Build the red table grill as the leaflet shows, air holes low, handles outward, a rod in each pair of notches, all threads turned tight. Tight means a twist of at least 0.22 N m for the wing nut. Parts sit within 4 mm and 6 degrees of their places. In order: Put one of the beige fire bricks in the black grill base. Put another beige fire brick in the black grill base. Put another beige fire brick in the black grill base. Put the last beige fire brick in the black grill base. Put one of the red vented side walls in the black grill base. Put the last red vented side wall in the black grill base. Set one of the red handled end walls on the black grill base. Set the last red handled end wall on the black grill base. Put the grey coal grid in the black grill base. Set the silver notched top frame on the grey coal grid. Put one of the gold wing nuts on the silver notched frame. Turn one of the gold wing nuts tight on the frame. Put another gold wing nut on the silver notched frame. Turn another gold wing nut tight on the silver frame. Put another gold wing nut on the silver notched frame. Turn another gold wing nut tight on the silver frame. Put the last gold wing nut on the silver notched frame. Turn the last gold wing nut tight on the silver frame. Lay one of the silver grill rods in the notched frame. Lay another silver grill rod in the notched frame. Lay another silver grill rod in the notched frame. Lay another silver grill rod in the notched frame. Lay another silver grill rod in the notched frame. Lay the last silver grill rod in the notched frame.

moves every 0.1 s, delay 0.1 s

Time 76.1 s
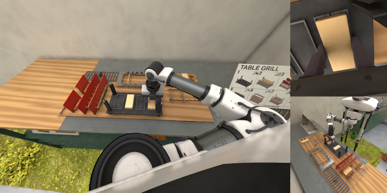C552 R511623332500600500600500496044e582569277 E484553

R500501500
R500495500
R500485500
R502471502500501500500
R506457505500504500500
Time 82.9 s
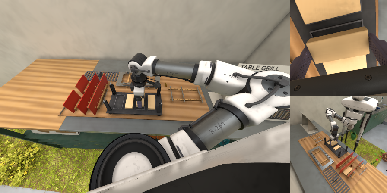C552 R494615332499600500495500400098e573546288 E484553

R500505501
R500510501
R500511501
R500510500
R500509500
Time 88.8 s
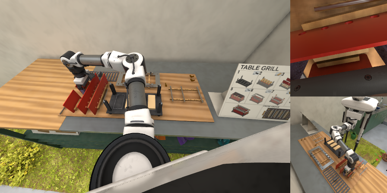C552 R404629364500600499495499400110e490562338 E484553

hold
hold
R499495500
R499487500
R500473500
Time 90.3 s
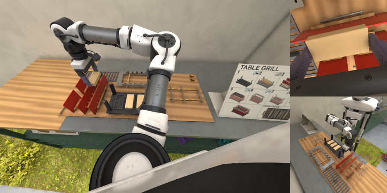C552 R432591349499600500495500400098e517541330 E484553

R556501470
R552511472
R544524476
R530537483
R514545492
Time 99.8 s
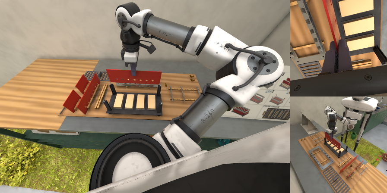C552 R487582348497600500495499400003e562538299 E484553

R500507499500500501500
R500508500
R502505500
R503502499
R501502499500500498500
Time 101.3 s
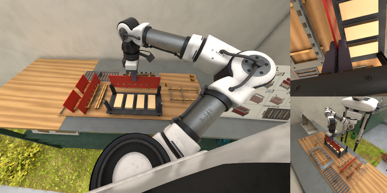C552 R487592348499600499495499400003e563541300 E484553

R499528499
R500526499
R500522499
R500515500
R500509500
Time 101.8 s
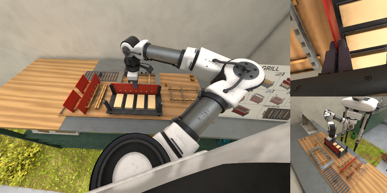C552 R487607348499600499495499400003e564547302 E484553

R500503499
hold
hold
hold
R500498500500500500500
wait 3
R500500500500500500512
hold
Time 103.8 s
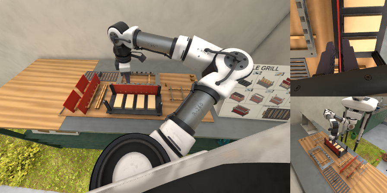C552 R475594349499600500520500402015e557543308 E484553

R448497504500468500500
R448498504500468500500
R448499504500468500500
R449501504500468500500
R449502504500469501500
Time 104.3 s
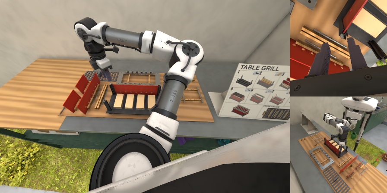C552 R446592351500600499573499432039e535545325 E484553

R448503504500469501500
R450503503501469500500
R454503503501471500500
R461503503500476501500
R472502503500483501500
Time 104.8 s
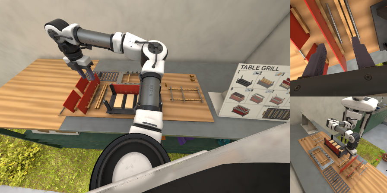C552 R420593353500600499598500482046e509549335 E484553

R483501502501490501500
R493500500501495500500
R499500500
hold
hold
hold
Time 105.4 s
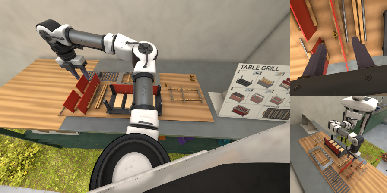C552 R413594354500600499600500496046e500551336 E484553

R500507498500501501482
R500516496
R500527494500500500500
R499534492
R499533493
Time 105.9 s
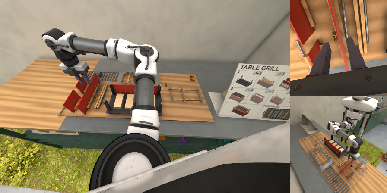C552 R413603352499600499600501495028e502554337 E484553

R500529495
R500521498
R500514499
R500507500
hold
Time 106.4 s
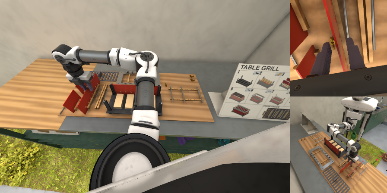C552 R413615350499600499600501495028e503560338 E484553

hold
R500500500500500500472
hold
hold
hold
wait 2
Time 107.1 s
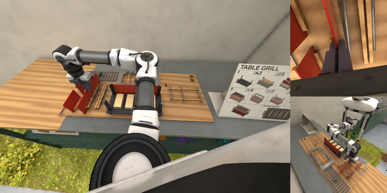C552 R413615350499600499600501495003e503561338 E484553

R500498500
R500491500
R500480500
R502464500500502500500
R505450497500504500500
R515445493500509500500
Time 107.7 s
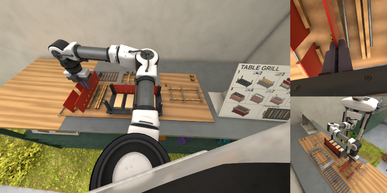C553 R414607350499600499600501494003e503557337 E484553

R526446488500516500500
R536453484500522500500
R543461481500526500500
R547470479500529500500
R549476478500530500500
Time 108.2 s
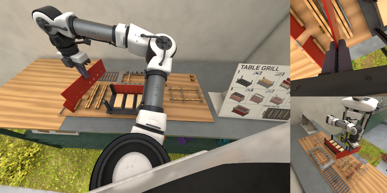C552 R429581343499600499592501462003e517542331 E484553

R551481477500531499500
R552486476500532499500
R552490476499532500500
R552494476499532500500e548499465
R552498476500532500500e547509466
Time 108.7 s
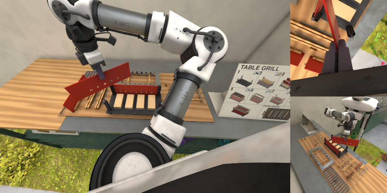C552 R456573330499600500555500417003e543534314 E484553

R552503477500532499500
R548508478499529499500
R540512481499525500500
R526515488500516500500
R513516495500508500500
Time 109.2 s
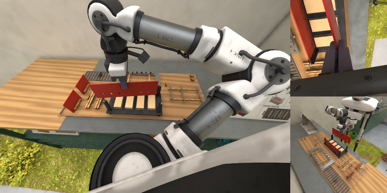C552 R482576319500600499503499400003e566538293 E484553

R505510498
hold
hold
hold
R500502500500501501500
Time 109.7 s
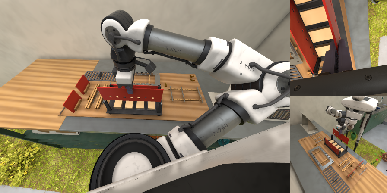C552 R485581317500600499496499400003e569540290 E484553

R500506500500501502500
R500507500500500503500
R500507500
R501508500500500501500
R501508500
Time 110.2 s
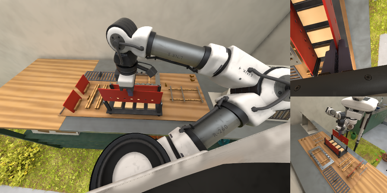C552 R485585317496600499495499400003e571543289 E484553

R502505500
R502502499
R501502499500500498500
R499504500500500496500
R498505500
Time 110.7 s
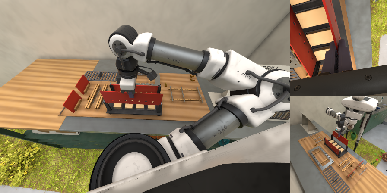C552 R486588317498600500495499400003e572545289 E484553

R498504500
hold
R500499500
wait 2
R500507499
R500517499
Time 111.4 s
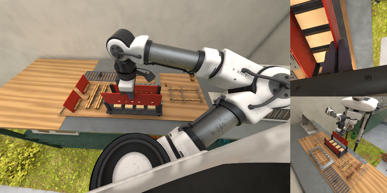C552 R485590317500600499495499400003e571544290 E484553

R500525500
R500529500
R500527499
R500521500
R500514500
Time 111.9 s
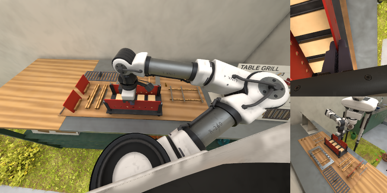C552 R485604317500600499495499400003e572550292 E484553

R500509499
hold
R500501500
hold
hold
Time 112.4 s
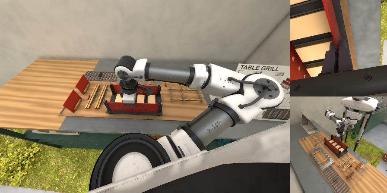C552 R485609317499600500495500400003e572552293 E484553

R500498500
hold
hold
hold
R500500500500500500512
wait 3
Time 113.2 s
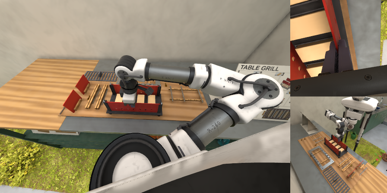C552 R485609317499600499495499400003e572552293 E484553

hold
hold
R500497500
R500490500
R497481500500499500500
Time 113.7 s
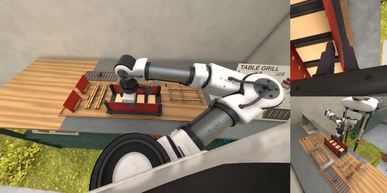C552 R485607317499600499495499400015e572551292 E484553

R489472501500495500500
R476470502500489500531
R460479504500480500500
R448491505500474500500
R444497506500473500500
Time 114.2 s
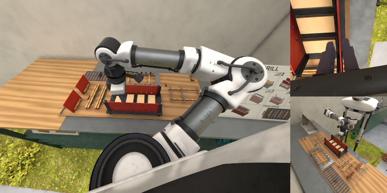C552 R472595319499600500518500402015e564545302 E484553

R443500505500473500500
R443502505500472500500
R444503506500472501500
R444504506500473501500
R444505506500473501500
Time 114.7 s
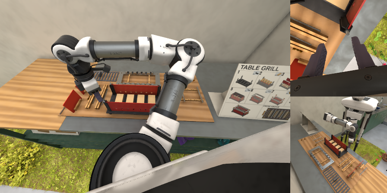C552 R442595321500600499565499424046e534544325 E484553

R444505506501473501500
R445506505501472501500
R445507505500472500500
R446507506500474500500
R450507506501476501500
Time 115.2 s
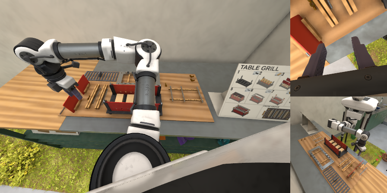C552 R411598324500600498594499466046e503549335 E484553

R458506505501479501500
R470505504500485501500
R482503503500491501500
R493501502
R499500501501499500500
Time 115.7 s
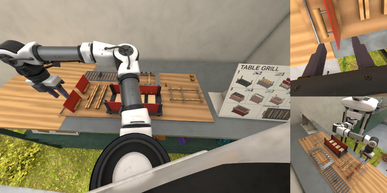C552 R394600326500600499600500495046e483553335 E484553

hold
hold
R500508506500500500484
R500516512
R501523514
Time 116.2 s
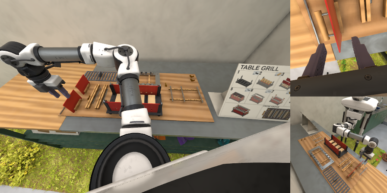C552 R394603328500600499600500495046e483553336 E484553

R501526513
R501523508
R500517504
R500509501
hold
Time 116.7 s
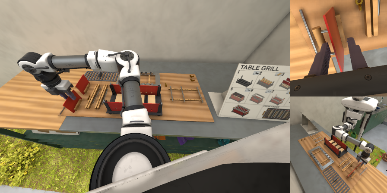C552 R394614332500600499600500495030e484559337 E484553

hold
hold
hold
R500500500500500500470
hold
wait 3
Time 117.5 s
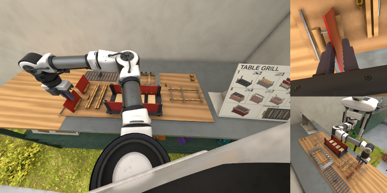C552 R394614332500600499600500495007e484560337 E484553

hold
R500496500
R500489500
R502477500
R507466500
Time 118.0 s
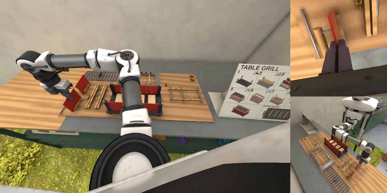C552 R394611332500600499600500495003e484559337 E484553

R518460501
R531459501
R541462502
R547466502
R549469502
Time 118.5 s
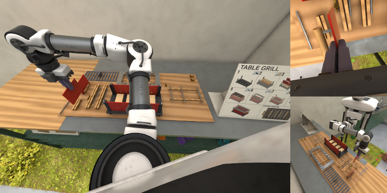C552 R409591333499600500600501495003e496549335 E484553

R551472503
R553475503
R554478502499499500500
R552484502
R547492502500500500500e543496482
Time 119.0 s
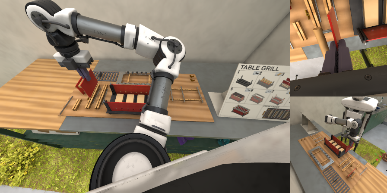C552 R437577334499600499600501496003e521545330 E484553

R535501502e535492481
R519509501e521498489
R507511500e508503497
hold
hold
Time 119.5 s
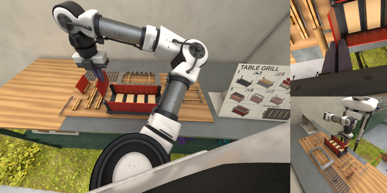C552 R450580334499600500600501496003e537544324 E484553

hold
hold
R500503499502500500500
R500507498505500500500
R500507498506500500500
R500506497505500500500
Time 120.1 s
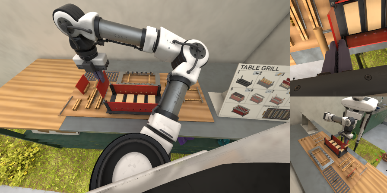C552 R450581334500600503600501496003e537544324 E484553

R500507498
R500508499
R500505499
R500502498499500500500
R500503500496500500500
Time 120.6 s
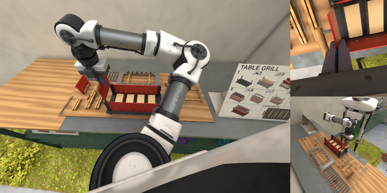C552 R450585333500600507600501496003e538545323 E484553

R500505504492500500500
R500507504
R500507502
hold
hold
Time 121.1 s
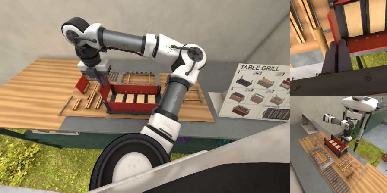C552 R450588334500600500600500496003e538548325 E484553

R500499500
hold
R500501500
R500508500499500501500
R500517500
R500525501500500500500
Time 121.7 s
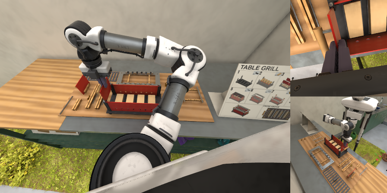C552 R450591335499600499600501496003e538550325 E484553

R500529500
R500527500
R500523500
R500516500
R500510500
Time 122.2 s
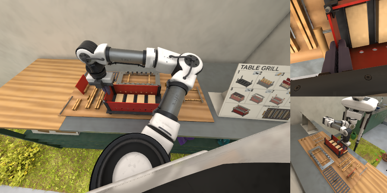C552 R450605335499600499600501496003e539556326 E484553

R500504500
hold
hold
R500500500500500500512
hold
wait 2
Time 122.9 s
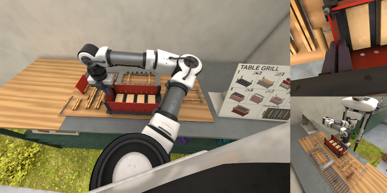C552 R450607335499600499600501496003e540558327 E484553

hold
hold
R500495500
R500487500
R494478502500500500531
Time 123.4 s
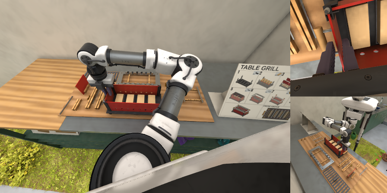C552 R450606335499600499600501496015e540557326 E484553

R484470507
R471473514
R457486521
R447497525
R444503526
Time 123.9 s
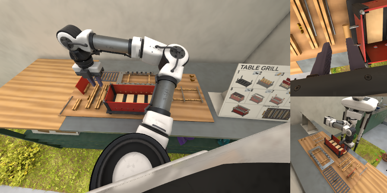C552 R435594342500600499600500496034e526551331 E484553

R445506526
R446509526
R448510525
R451510524
R460509519
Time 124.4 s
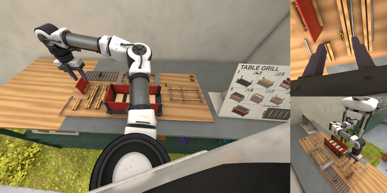C552 R406598356500600498600500496046e495552336 E484553

R473507514
R485505508
R494502504
hold
hold
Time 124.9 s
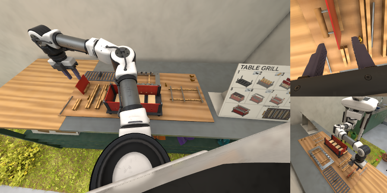C552 R395600361499600499600501496046e481555335 E484553

hold
R500508505500500500484
R501516511
R501523514
R500527514
R500524509
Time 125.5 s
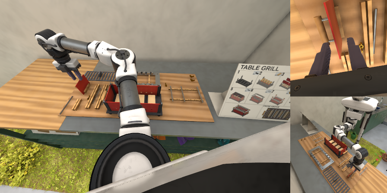C552 R395606365499600499600501496030e480558336 E484553

R500517503
R500508500
hold
hold
hold
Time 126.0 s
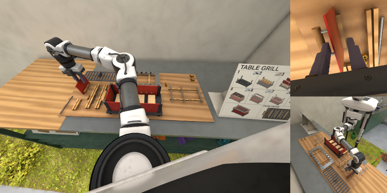C552 R395614367499600499600501496030e480562337 E484553

R500500500500500500470
hold
hold
hold
hold
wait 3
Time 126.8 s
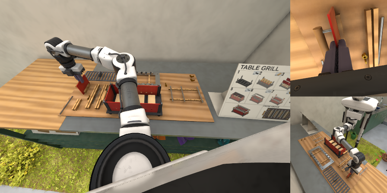C552 R395614367499600499600501496003e480562337 E484553

R500495500
R500487500
R502474499500502500500
R506461498500505500500
R517456495501512500500
R530458491500521500500
